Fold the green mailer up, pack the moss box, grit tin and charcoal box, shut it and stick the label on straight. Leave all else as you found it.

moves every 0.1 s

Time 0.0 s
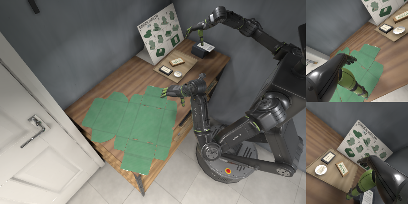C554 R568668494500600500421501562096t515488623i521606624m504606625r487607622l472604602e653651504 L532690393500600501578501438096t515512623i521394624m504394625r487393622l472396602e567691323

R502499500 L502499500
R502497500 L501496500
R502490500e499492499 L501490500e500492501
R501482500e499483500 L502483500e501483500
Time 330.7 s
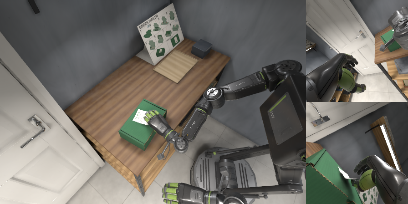C554 R496696365460556572440424526020t515527624i521562625m504562625r487563621l472565609e579671381 L525686280459591510588542478069t515495624i521411626m504411625r488410621l473411609e611653206

R500499500496504498500t499499501
R500499500496504498500
R500499500497504499500
R499499500497504499500
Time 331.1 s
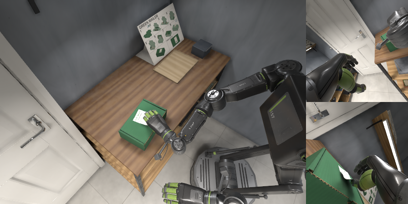C554 R495697365466561571440427533022t515526625i521562625m504562625r487563621l472565609e579669377 L525686280459591510588542478069t515495624i521411626m504411625r488410621l473411609e611653207

R500499500497504498500
R501499500498503499500
Rt500499500
R501498501500500500500
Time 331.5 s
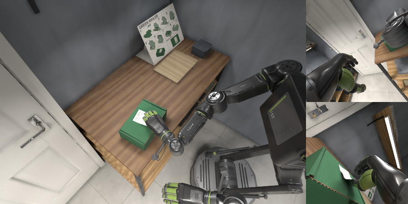C554 R495697364470564571440429538022t515526625i521562625m504562625r487563621l472565609e579668373 L525686280459591510588542478069t515495624i521411626m504411625r488410621l473411609e611653207

hold
Rt501500500
R502499501499500500500t501498500i500502500m500502500r500502500l500502500
R501500502493500497500e497495505
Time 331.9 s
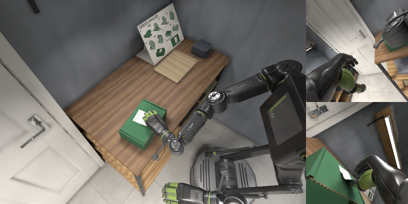C554 R495697364470564571440430538023t515525625i521563625m504563625r487563621l472565609e579668373 L525686280459591510588542478069t515495624i521411626m504411625r488410621l473411609e611653207

R500502503487500494500t500496500i500503500m500503500r500503500l500503500
R499501503485500493500t500496500e493489511
R499502502485500493500t500495500i500503500m500503500r500503500l500503500e493487511
R499501502485500493500e494487511
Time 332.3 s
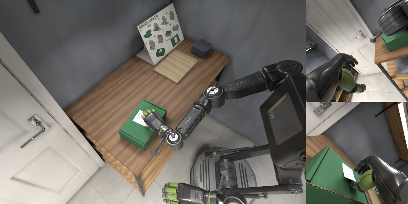C554 R494699365477580556434445551031t514520625i521566625m504566625r487566621l472568609e576664379 L525686280459591510588542478069t515495624i521411626m504411625r488410621l473411609e611653207

R499501502485499493500t501496500i500502500m500502500r500502500l500502500
R499500503485500493500e495488512
R499502503484500492500t501497500i500502500m500502500r500502500l501502500e495486512
R499501503484500493500e496487513
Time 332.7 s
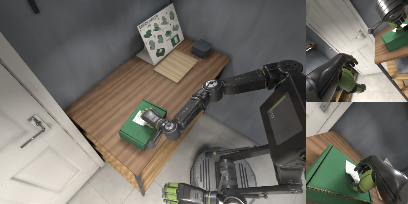C554 R494701364487592536429466561037t515516625i521568625m504568625r487569621l472571609e574659385 L525686280459591510588542478069t515495624i521411626m504411625r488410621l473411609e611653206

R499500503486500494500t500505500l500501500
R500499502491500496500t500508500
R501499501
hold
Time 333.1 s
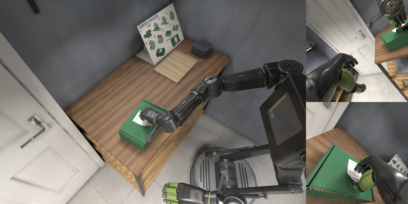C554 R493701364493597522427480565032t515522625i521569625m504569625r487570621l472571609e573657388 L525686280459591510588542478069t515495624i521411626m504411625r488410621l473411609e611653206

hold
hold
hold
R501499502
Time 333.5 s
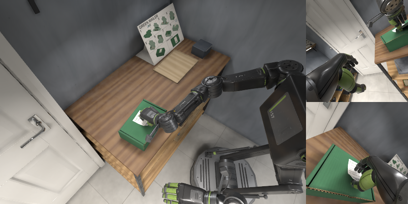C554 R493701364493597523427480565031t515523625i521569625m504569625r487570621l472571609e573657388 L525686280459591510588542478069t515495624i521411626m504411625r488410621l473411609e611653206

R502500502
R502500502
hold
hold
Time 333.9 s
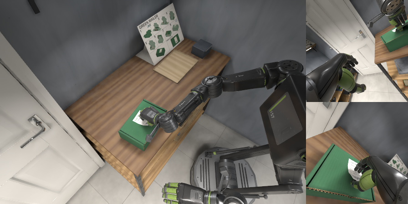C554 R493702365493597523427480565031t515523625i521569625m504569625r487570621l472571609e573657388 L525686280459591510588542478069t515495624i521411626m504411625r488410621l473411609e611653206

R500499502495500497500e498490503
R500501503489500495500
R499501504487500494500e498489509
R500502503486500494500e498490509
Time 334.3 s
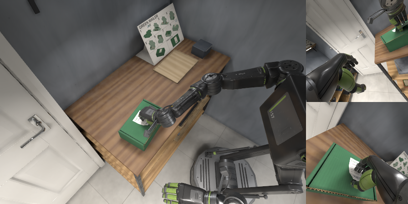C554 R493703365500599510426493567031t515524625i521569625m504569625r487570621l472571609e573654392 L525686280459591510588542478069t515495624i521411626m504411625r488410621l473411609e611653206

R499501503486500494500
R500502502488499494500
R500500502493500497500
R501500501497500499500
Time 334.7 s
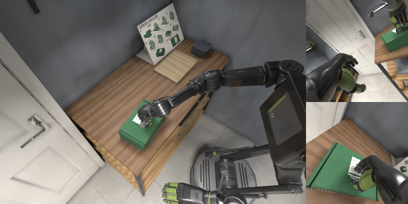C554 R493703365507600494426509567031t515524625i520569625m504569625r487570621l472571609e572653394 L525686280459591510588542478069t515495624i521411626m504411625r488410621l473411609e611653206

Ri501500500
hold
R502500500t500498499i501503500m500503500r500503500l500503500
R503500500i500504500
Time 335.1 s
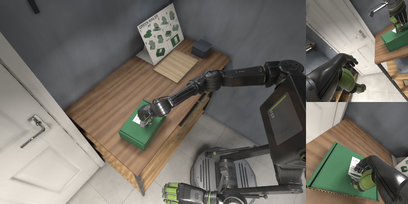C554 R493703365507600493426510567032t515523625i521569625m504570625r487570621l472572609e572653394 L525686280459591510588542478069t515495624i521411626m504411625r488410621l473411609e611653206

R504500499t500496500i500507500m500504500r500505500l500505500
R504499499i500507500m500503500
R504499499t500495500i500509500m500505500r501504500l500505500
R503500500
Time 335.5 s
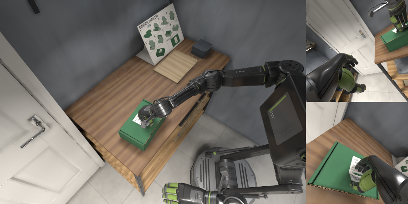C554 R494703364507600493426510566042t515519624i521576625m504575625r487576621l472578609e573653395 L525686280459591510588542478069t515495624i521411626m504411625r488410621l473411609e611653206

R503500500t500495500i500508500m500505500r500504500l500505500
R504499500i500507500m500503500
R504499500500501500500t500495500i500509500m500504500r500505500l500504500
R503500499i500507500m500503500
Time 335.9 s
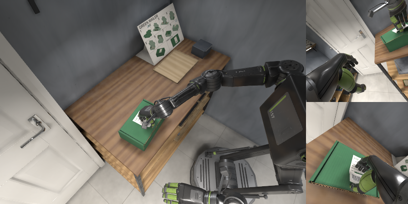C554 R495703363507600493426510567053t515514624i521583625m504580625r487580621l472583609e573653395 L525686280459591510588542478069t515495624i521411626m504411625r488410621l473411609e611653206

R503499499t500495500i500508500m500505500r500505500l501504500
R503499499
R503500499t500495500i500507500m500505500r500505500l500504500
R504500499
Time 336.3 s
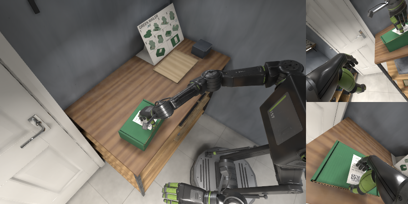C554 R495703362507600493427510567064t515509624i521590625m504585625r487586621l473588609e573654395 L525686280459591510588542478069t515495624i521411626m504411625r488410621l473411609e611653206

R504499499i500503500
hold
Ri500499500
Ri500498501
Ri500497501
R502498501i500496501
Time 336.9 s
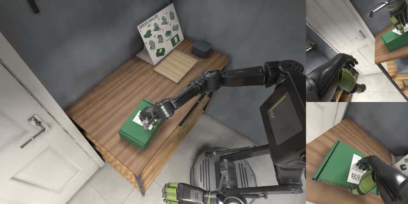C554 R496703362507600493427510567069t515506624i521592626m504587625r488588621l472589609e573654395 L525686280459591510588542478069t515495624i521411626m504411625r488410621l473411609e611653206

R501492502500499499500i500495500
R500485503500497500500i500497500
R499484506500495502500t500502500i500502500m500499500
R498487509502493503500t500501500i500501500m500500501r500499500l500499500
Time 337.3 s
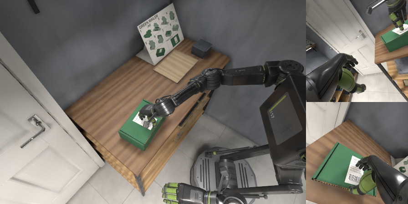C554 R495699363507600494424509564067t515507624i521588626m504587625r488588621l472589609e573652398 L525686280459591510588542478069t515495624i521411626m504411625r488410621l473411609e611653206

R494491513504491505500t500507500i500497500m500498500
R491496515505489506500t500501500i500497500r500498500l500499500
R493503513503491505500t500501500i500501500m500499500
R497508508502495503500t500498500i500499500e502502507
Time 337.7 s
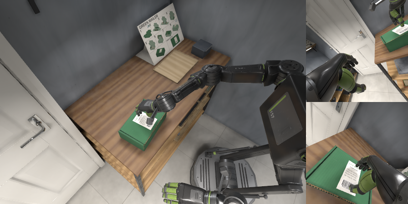C554 R492697369500600500415500553062t515510624i521587626m504586625r488586621l472588609e574652404 L525686280459591510588542478069t515495624i521411626m504411625r488410621l473411609e611653206

R499511504
R500511501
R501509500499500500500
R502507501
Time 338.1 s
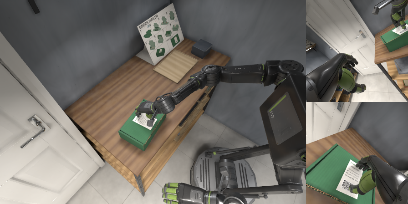C554 R491702369499600501414499551062t515509624i521586626m504586626r488586621l472588609e574654404 L525686280459591510588542478069t515495624i521411626m504411625r488410621l473411609e611653206

R502506502
R501505501
hold
hold
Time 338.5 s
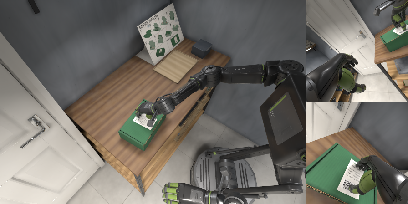C554 R491704370498600501414498552062t515509624i521585626m504585625r488586621l472588609e574655404 L525686280459591510588542478069t515495624i521411626m504411625r488410621l473411609e611653206

R502496500500500500500
R502490500501500501500i500500499
R502484501502500503500
R505481499502500504500
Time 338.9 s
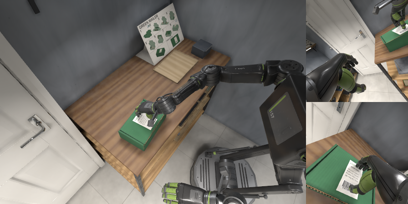C554 R491701369496600503414495551062t515509624i521585625m504586626r488586621l472588609e574654405 L524686280459591510588542478069t515495624i521411626m504411625r488410621l473411609e611653206

R513474494504500508500
R521468489507500512500i500500501
R526468487508500513500e500491508
R526471486509500514500e499490504
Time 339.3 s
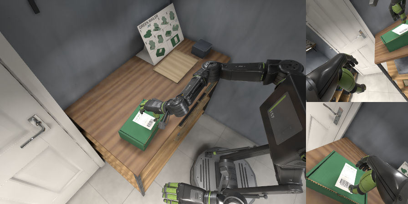C554 R498688365481597511416478550062t515509624i521585626m504586626r488586621l472588609e575651409 L525686280459591510588542478069t515495624i521411626m504411625r488410621l473411609e611653206

R526475485509500514500
R526478485509501514500
R526480486508501514500
R525482486508500513500
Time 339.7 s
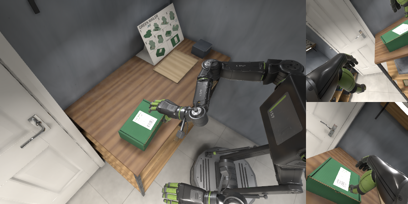C554 R508678359460589524424454546062t515509624i521585626m504586626r488586621l472588609e574649408 L525686280459591510588542478069t515495624i521411626m504411625r488410621l473411609e611653206

R516489492505500507500
R506496498502500502500
hold
hold
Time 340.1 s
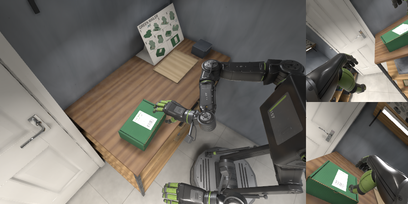C554 R512676357454584528428446543062t515509624i521585626m504586626r488586621l472588609e574649407 L525686280459591510588542478069t515495624i521411626m504411625r488410621l473411609e611653206

hold
hold
R501499499
hold
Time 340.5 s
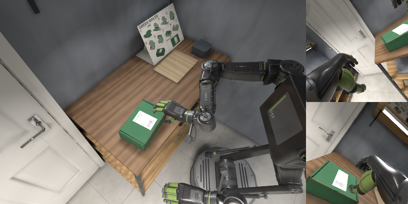C554 R512676357454585528427447543062t515509624i521585626m504586626r488586621l472588609e573649406 L525686280459591510588542478069t515495624i521411626m504411625r488410621l473411609e611653206

hold
hold
hold
hold
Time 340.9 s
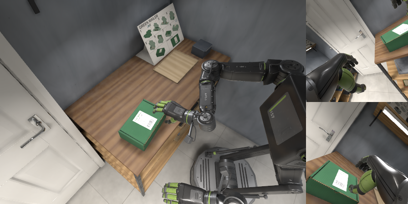C554 R512676357454585528427447543062t515509624i521585626m504586626r488586621l472588609e573649406 L525686280459591510588542478069t515495624i521411626m504411625r488410621l473411609e611653206

hold
hold
hold
hold
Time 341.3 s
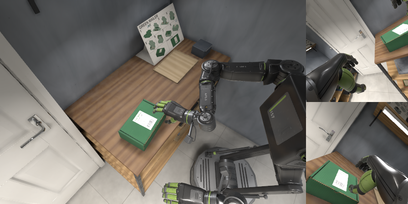C554 R512676357454585528427447543062t515509624i521585626m504586626r488586621l472588609e573649406 L525686280459591510588542478069t515495624i521411626m504411625r488410621l473411609e611653206

done
